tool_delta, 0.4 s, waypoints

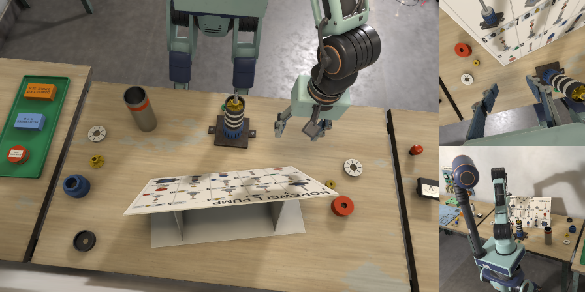R 195 618 307, -1 100 1, -99 -1 10, 75. Base. Camera 784, 1 92 40, 100 -1 0

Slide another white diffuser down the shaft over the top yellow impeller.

R512367556501501500499 B500500500
